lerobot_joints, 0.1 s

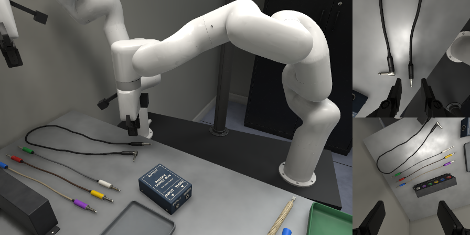R joints 61 -30 -52 90 -24 108 -143, 420 -449 355, 0 0 -100, 52 85 0, 89. L joints 59 25 16 90 -7 66 5, 244 -228 84, 0 0 -100, -95 -31 0, 36. Camera 828 165 557, -78 -32 -54, -37 93 0
{"right_j1.pos": 61.4, "right_j2.pos": -29.9, "right_j3.pos": -52.0, "right_j4.pos": 89.5, "right_j5.pos": -24.3, "right_j6.pos": 108.3, "right_j7.pos": -143.2, "right_grip.pos": 100, "left_j1.pos": 58.8, "left_j2.pos": 25.0, "left_j3.pos": 16.0, "left_j4.pos": 90.2, "left_j5.pos": -7.3, "left_j6.pos": 66.1, "left_j7.pos": 4.7, "left_grip.pos": 40}

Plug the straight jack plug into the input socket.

{"right_j1.pos": 61.3, "right_j2.pos": -29.9, "right_j3.pos": -51.9, "right_j4.pos": 89.6, "right_j5.pos": -24.3, "right_j6.pos": 108.3, "right_j7.pos": -143.2, "right_grip.pos": 100, "left_j1.pos": 58.8, "left_j2.pos": 24.9, "left_j3.pos": 15.8, "left_j4.pos": 91.1, "left_j5.pos": -7.3, "left_j6.pos": 64.9, "left_j7.pos": 5.3, "left_grip.pos": 40}
